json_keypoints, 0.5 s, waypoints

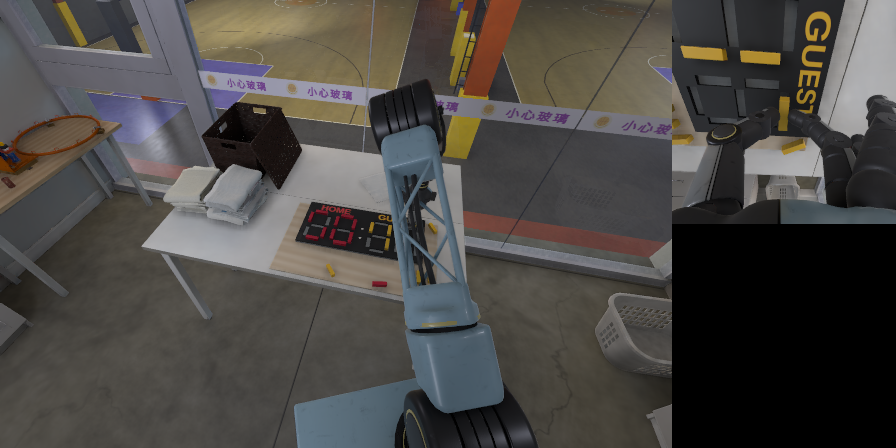R 777 -254 64, 0 0 -100, 91 -40 0, 9, tips 0 -18 176, 30 111 167, 0 15 178, -30 111 167. Camera 18 188 928, 67 -13 -73, -19 -98 0
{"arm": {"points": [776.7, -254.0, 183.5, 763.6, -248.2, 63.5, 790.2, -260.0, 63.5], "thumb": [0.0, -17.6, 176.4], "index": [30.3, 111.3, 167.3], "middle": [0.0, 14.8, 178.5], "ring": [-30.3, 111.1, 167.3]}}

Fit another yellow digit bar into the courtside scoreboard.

{"arm": {"points": [776.6, -254.0, 176.1, 768.0, -250.2, 56.1, 786.3, -258.3, 56.2], "thumb": [0.0, -13.9, 175.2], "index": [30.3, 111.8, 166.6], "middle": [0.0, 9.3, 176.7], "ring": [-30.3, 110.8, 167.5]}}
